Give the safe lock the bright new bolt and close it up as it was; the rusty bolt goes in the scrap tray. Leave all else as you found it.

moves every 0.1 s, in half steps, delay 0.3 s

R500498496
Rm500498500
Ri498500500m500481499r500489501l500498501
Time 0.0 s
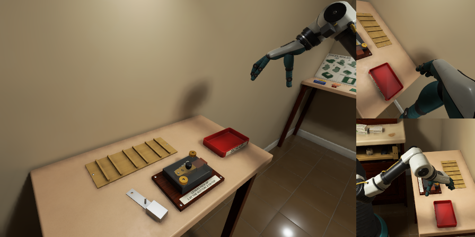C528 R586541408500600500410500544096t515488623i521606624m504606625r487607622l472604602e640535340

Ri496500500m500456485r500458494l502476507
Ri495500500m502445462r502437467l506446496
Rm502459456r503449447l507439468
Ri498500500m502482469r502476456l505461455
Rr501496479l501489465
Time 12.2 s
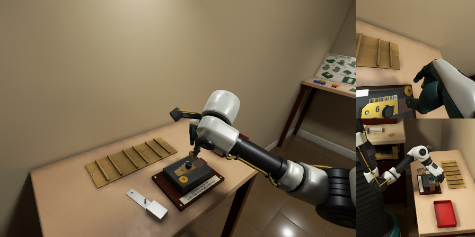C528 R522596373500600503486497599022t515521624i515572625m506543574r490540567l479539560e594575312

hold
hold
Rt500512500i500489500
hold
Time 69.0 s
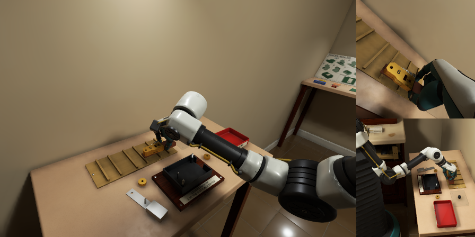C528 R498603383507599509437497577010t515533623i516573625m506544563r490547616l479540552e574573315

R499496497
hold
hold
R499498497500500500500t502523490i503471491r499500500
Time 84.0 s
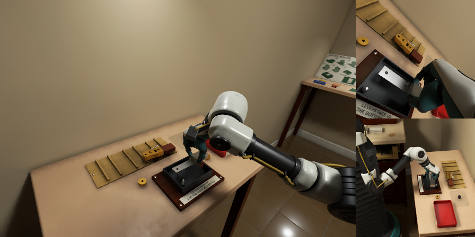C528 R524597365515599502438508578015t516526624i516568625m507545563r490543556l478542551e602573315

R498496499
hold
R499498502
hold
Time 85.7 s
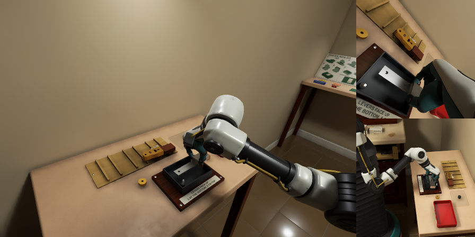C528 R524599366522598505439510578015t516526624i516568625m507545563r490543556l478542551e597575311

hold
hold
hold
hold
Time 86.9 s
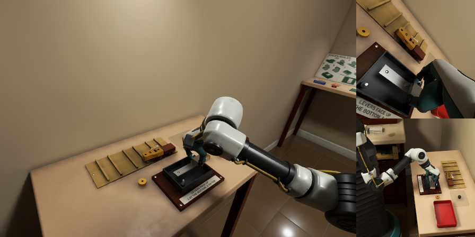C528 R524600366522598504438511577015t516526624i516568625m507545563r490543556l478542551e597575311

R503506495507500511500
R503508495507502511500
R503508495505502510500
R503508495505500508500
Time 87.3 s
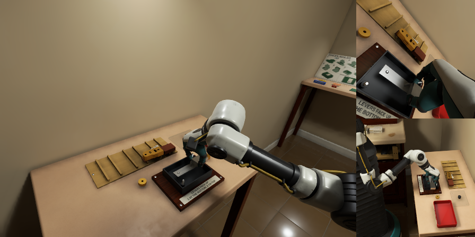C528 R524601366517598507436505576015t516526624i516567625m507545563r490543556l478542551e601575310

R502508497503500507500
R501510498
R501508498
R499504497
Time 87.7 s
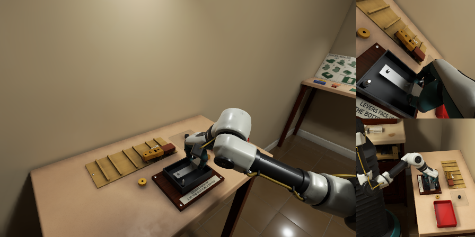C528 R524603365511599510436499577015t516526624i516568625m507545563r490543556l478542551e606575308

R499500497
hold
hold
Rt500514496
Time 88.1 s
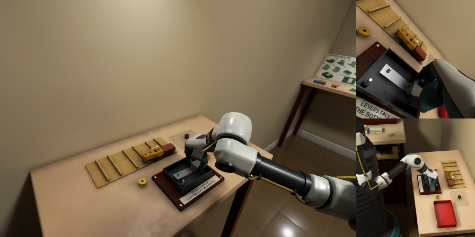C528 R524605365510599510436499577015t516526624i516568625m507545563r490543556l478542551e606575308

Rt500507498i501492498
R499496497t500499500i500501500
Rt500498500i500502500
R498494496t500497500i500503500
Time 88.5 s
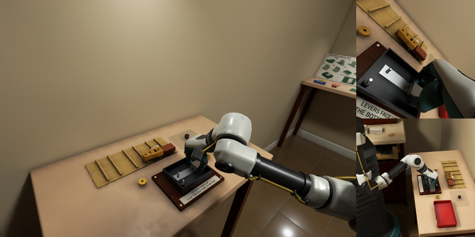C528 R524605365510599510436499577015t516526624i516568625m507545563r490543556l478542551e606575308

R498484496i500502500
R499474497t500498500
R499462497t500498500m500500501r500500501l500500501
R498456499m500499505r500499502l501498503
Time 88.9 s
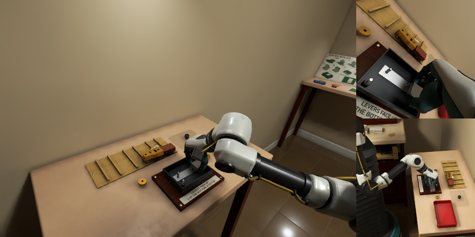C528 R524604365510599510436499577020t516523624i516572625m507545563r490543556l478542551e606575308

R498460499m500498507r500498506l501498505
R498470499i499501500m500499507r500499504l500499504
R499482497m500500506l500499502
Rr500500502l500500502
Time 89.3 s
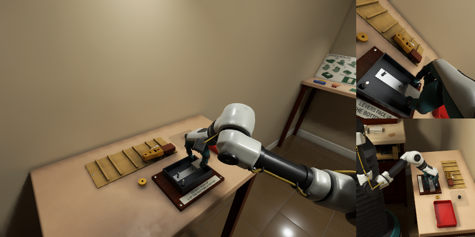C528 R524597365510599510436498577021t516522624i516572625m507543567r490542559l479540554e606573312

Rm500500503
Rr500500502
R498498499r500500502l500500502
Rr500500502
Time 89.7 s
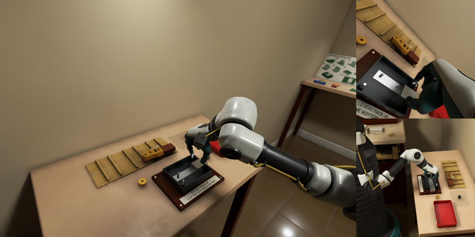C528 R524595365510599510436499577021t516521624i515573625m507543574r490541563l478540557e606572313

hold
R497498498r500499501
Rr500499501
hold
R498498499
hold
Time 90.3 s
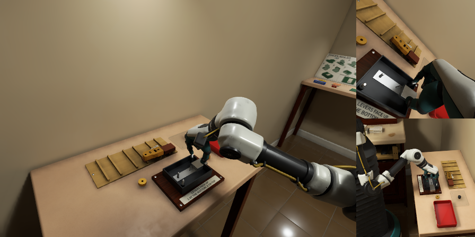C528 R524595365510599510436499577021t516521624i515573625m507543574r490540565l478540559e606573313

hold
Rt499498501i500502501
Rt499492502i499510502
Rt500480501i500521501
Rt500473499i500527498
Rt500475497i501522497
hold
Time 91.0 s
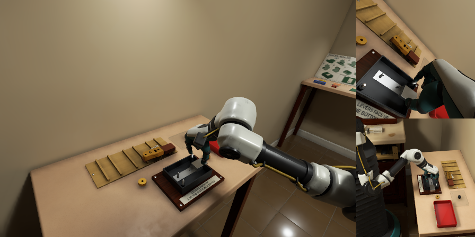C528 R524596365510599510436499577035t515513626i514584627m507543574r490540566l478540559e606573313

hold
hold
hold
hold
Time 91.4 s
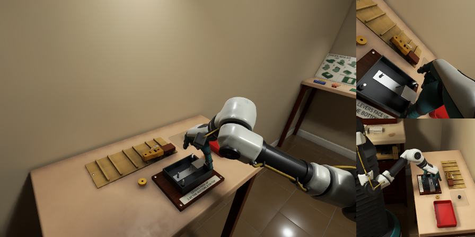C528 R524596365510599510436499577070t515488623i515604624m507543574r490540566l478540559e606573313

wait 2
Rt500504501i500498501
Rt501515501i500488501
Rt501515500
Rt500512497i500488496
Rt500509491i500490488
Rt500512484i501488483
Ri501490487
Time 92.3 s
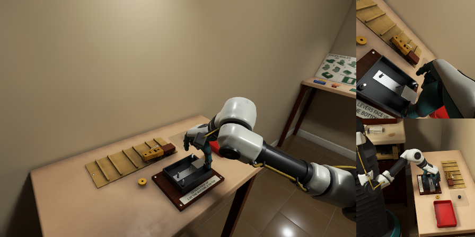C528 R524596365510599510436499577050t516502624i515592626m507543574r490540566l478540559e606573313

R497498498t501511490i501491493
R485498502499500502500t499502499i499499499
R468498506t500501499i500496500
R445498513495500504500t500501499i500498499
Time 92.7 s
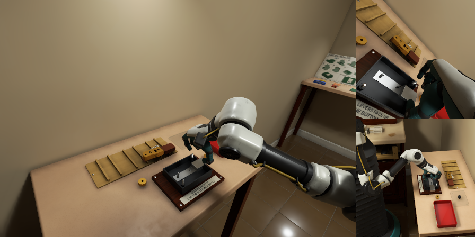C528 R524596365510599510436499577029t516515609i516577609m507543574r490540566l478540559e606573312

R426496518494500506500t501506498i501494498m500500498r500500498l501500499
R405496524491502506500t500502499i500498499m500501500r500500501l501500501
R394498527491502506500t500504499i500496499m500500499r500500499l501500499
R389504528490500508500t500499500i500500501m500500501r500500501l500500501
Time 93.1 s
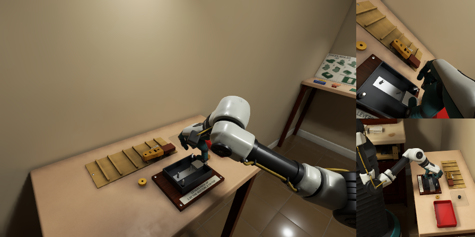C528 R517596367508599508436499577024t516519607i517572608m507543574r490540566l478540559e594575311

R393514526491500511500t500503499i500497499m500500499r500500499l500500499
R411526523493500507500t500499501i499503501m500500501r500500501l500500501
R434536516
R463536507
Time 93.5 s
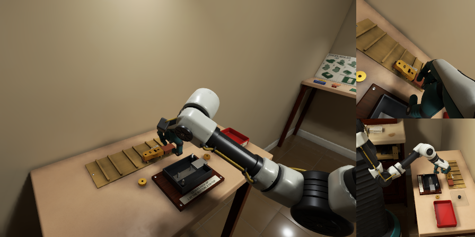C528 R497596372504600501437501577019t516522606i517569607m507543574r490540565l479539559e571574311

R483530501i500501500
R497516498
hold
hold
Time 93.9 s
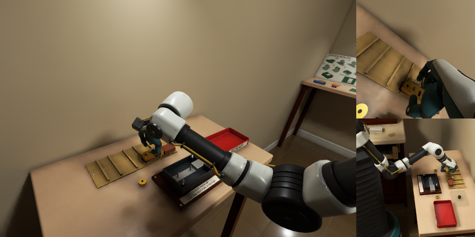C528 R485603375502600498437502577021t516522607i517572608m507543574r490540566l479539560e562572310

hold
R501496498
hold
hold
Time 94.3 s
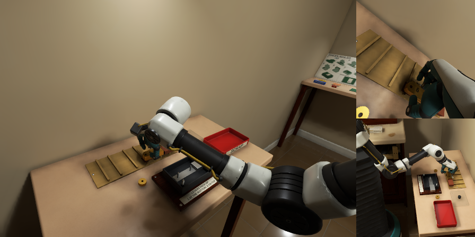C528 R484605375501600499437502577021t516522607i517572608m507543574r490540566l479539560e562572309

R504494498
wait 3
R500504500500502500500
R497510501
R498508499
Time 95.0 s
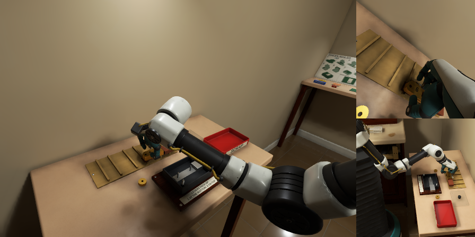C528 R485605375501600499437502577021t516522607i517572608m507543574r490540566l479539560e562573309

R499502497502502501500
hold
hold
hold
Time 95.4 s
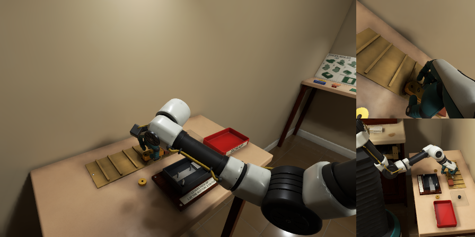C528 R484607375501600499438502578021t516522607i517572608m507543574r490540566l479539560e562573309

R501496498
Rt501506500i500494500
Rt501505500i500499500
Rt501505499i501496499m500500498r500500499l500500499
Ri500495500m499500500r499500500l500499500
Rt500501500i500495501
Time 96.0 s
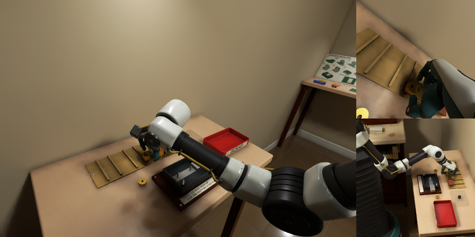C528 R484607375501600499438501579017t517524607i517569608m507543574r490540566l479539560e562573309

Rt500501501i500496501m500500501r500500501
Rt500502500i500500499
Rt500500499i500498499
Rt500503498i501495498m500500499r500500498l500501499
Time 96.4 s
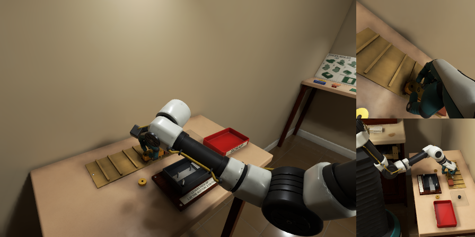C528 R484607375501600499438501578011t517528606i517565608m506543574r490540566l479539560e562573309

Rt501507497i502490497m500500497r500500497l501500497
Rt501510496i502489495l501501497
Rm500500497r500500497
Rt501512495i502488495m500500497r500500497l501500497
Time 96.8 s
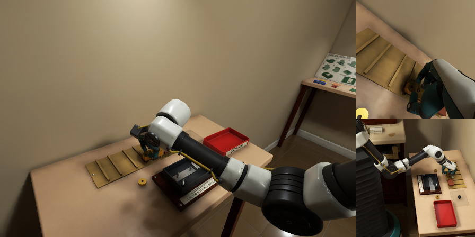C528 R484607375501600499438501578011t517528606i518564608m506543573r490540565l478539559e562573309

Rm500500497r500500497l500500498
Rm500500497r500500497l500500498
R499498497m500500497r500500497l500500498
R499496497
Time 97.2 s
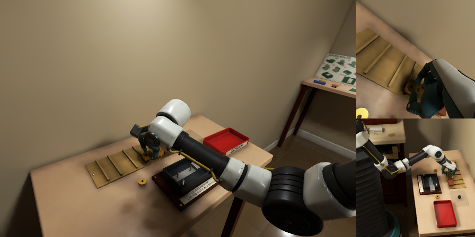C528 R484607375501600499438501579011t518528607i518564608m506543569r490540562l479539555e562573309

R499488497m500500497r500501498l500501498
R499478497
R499470497
R499472497m500501498r500501499l500501499
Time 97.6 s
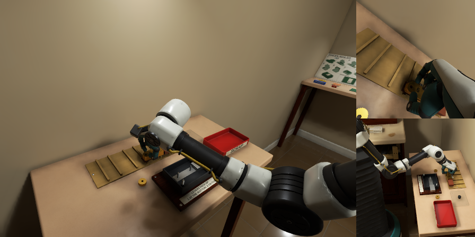C528 R484606375501600499438501579011t518528607i518564608m506543566r490540559l479540553e562573309

R501480498500500500500
hold
Rm500501500r499501499l500501499
hold
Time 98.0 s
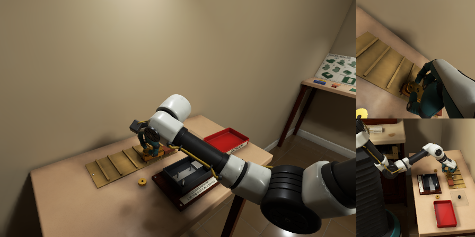C528 R484602375501600499438501578011t518528607i518564609m506544563r490541557l478541552e562572310

hold
R486496496
R469496493
R444494489501500498500
R424496486502500497500
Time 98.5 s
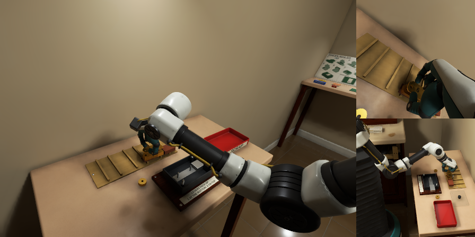C528 R484602375501600499438501578012t518528607i518564609m506545563r490542556l478542551e561572310

R402496484505500496500
R391498482505502496500
R391502482505502496500
R399510485
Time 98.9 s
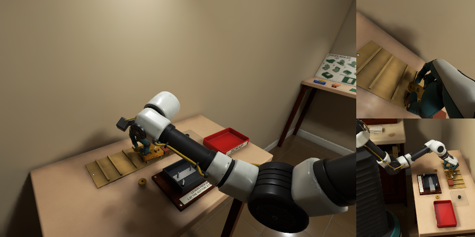C528 R473602374502600500438502578012t518528607i518564609m506545563r490542556l478542551e547567307

R421522487504500498500
R445530490
R472532492502500501500
R491524495
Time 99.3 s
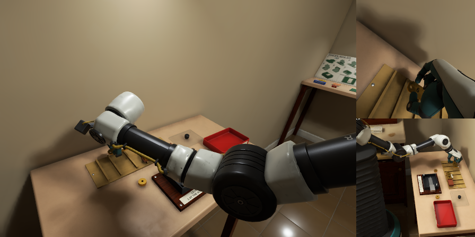C528 R452604371505600502439502579012t518528607i518564609m506545563r490542556l478542551e529553305

R500514496
hold
hold
hold
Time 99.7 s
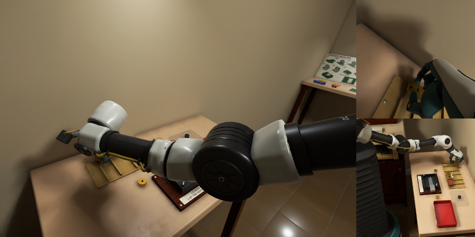C528 R447610370505600503439501579012t518528607i518564609m506545563r490542556l478542551e525548306

Rt501507497i501493497r500501500
Rt500501500i500499500r500501500
Rt500498500i500502500r500499500
R503494499t499496501i499504500r500499500
R503482499t499492501i499509499m500499502r500499501l500499501
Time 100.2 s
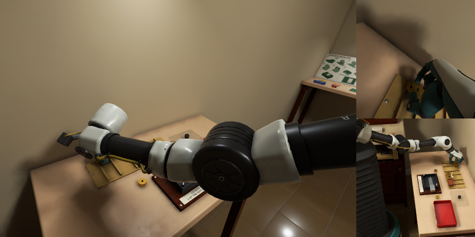C528 R446610370505600503439501579012t518528607i518564609m506545563r490542556l478542551e525548306

R507468500t499495499i499507499m500499505r500498503l501497503
R526456500m500498507r500499506l501498505
R552456504m500499507l501499503
R580464507499500502500m500500506r500500503l500500502
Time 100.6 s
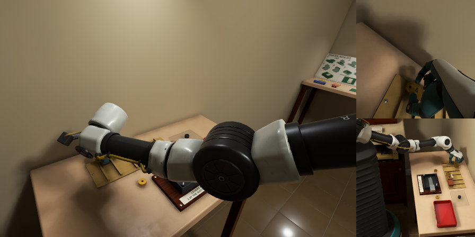C528 R447609370505600503439501579020t517522608i518570608m506544564r490541557l478542551e526549305

R599476511495500504500r500500502l500500503
R612488513495498504500i499499500r500500502
R612494513495498504500t500501500m500500501r500500502
R603504512498498503500r500500502l500500502
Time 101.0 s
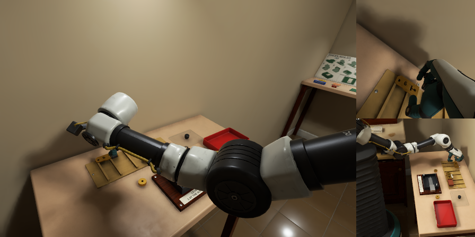C528 R457602372504600502439501579022t517521607i517573608m506543573r490540562l478540555e538561305

R586510509498500503500r500500502
R558516505l501500501
R534516502
R513512501
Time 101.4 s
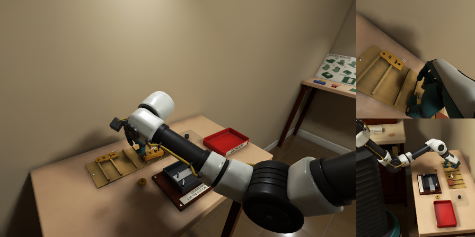C528 R478602375501600500438501578021t517522607i517572608m506543574r490540565l478540559e557571308

hold
hold
hold
hold
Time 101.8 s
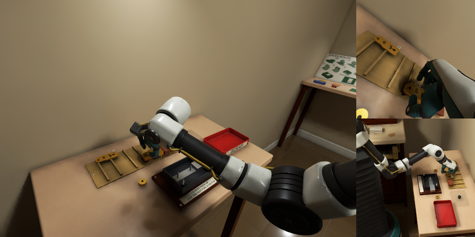C528 R484605375500600499438501578020t517522607i517572608m506543574r490540566l479540559e562573309

R502504497
R502510497
hold
hold
hold
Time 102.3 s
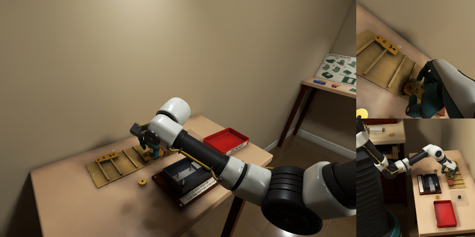C528 R484606375501600499438501579020t517522607i517572608m506543574r490540566l479540559e562573309

Rt501506500i501494500
Rt500504500i500499500
Rt500504498i501496498m500500499r500500499l500500499
Rt500502500i500495500m500500501r500500501l500499500
Ri500495500
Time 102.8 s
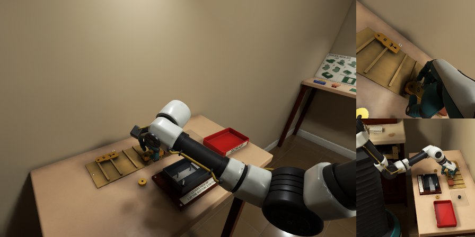C528 R484607375501600499438501579016t517525607i517569608m506543574r490540566l479540559e562573309

Rt500502501i500496501m500500501r500500501
Rt501500500i500499500
R501498498t501503498i501496498m500500498r500500499
Rt501507497i502492496m500500497r500500497l501500498
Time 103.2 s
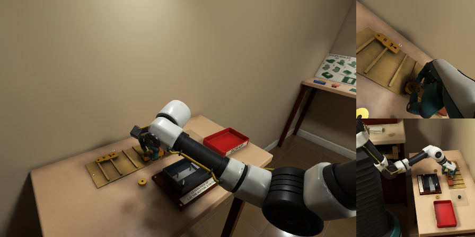C528 R484607375501600499438501579011t517528607i517565608m506543575r490540566l479539559e562573309

Rt500510496i502490495m500500497
Rm500500497r500500497l501501497
Rt500511495i501488495m500500497r500500497
Ri502488495m500500497r500500497l501500497
Rm500500497r500500497l500500498
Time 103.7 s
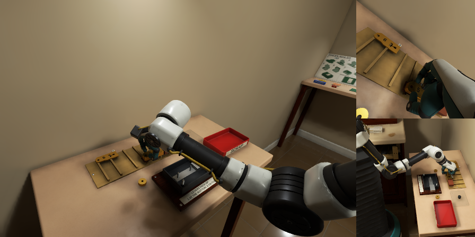C528 R484607375501600499438501579011t518528607i518565608m506543571r490540564l479539557e562573309

hold
Rm500500497r500501497l500500498
R499496497
R500486496m500500497r500501497l500501498
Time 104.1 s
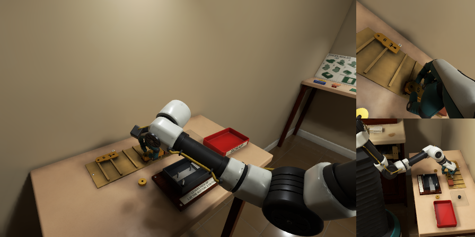C528 R484607375501600499438501579011t518528607i518564608m506543567r490540560l479539554e562573309

R499476497
R501466498
R501468498m500501499r499501499l500501499
R501478498
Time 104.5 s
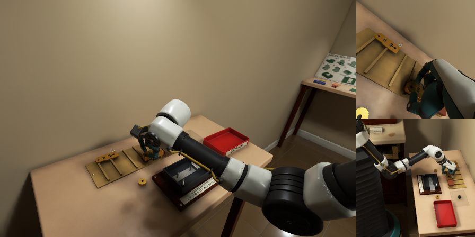C528 R484606375501600499438501579011t518528607i518564608m506543564r490541557l479540552e562573309

R501488498
Rm500501499r500502499
hold
hold
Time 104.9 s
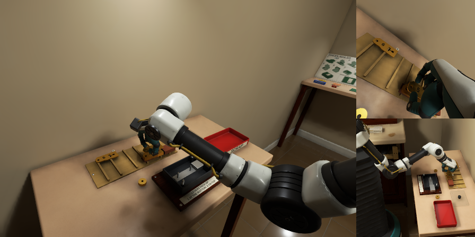C528 R484602375501600499438501579011t518528607i518564608m506544563r490542556l478541551e562572310

R489496503
R475496510
R454496521503500499500
R440498529504500498500
R426504532504500498500
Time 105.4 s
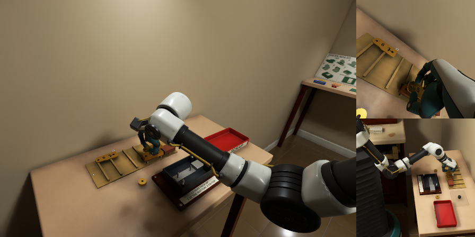C528 R483602376501600499438501579012t518528607i518564608m506545562r490543556l478541551e560571310

R428514533504500498500
R445526525
R468534513
R488532504
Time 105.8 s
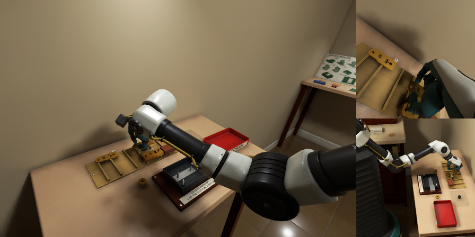C528 R471603382502600501438501579012t518528607i518564608m506545562r490543556l478541551e545562313

R498522499
R499508497
R500502496
R500496496502500501500
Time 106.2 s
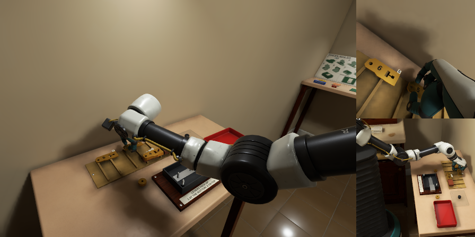C528 R465610385503600501438501578012t518528607i518564608m506545562r490543556l478541551e540559313

R502496497
hold
R501496498t500506497i500494497
Rt500499500i500499500
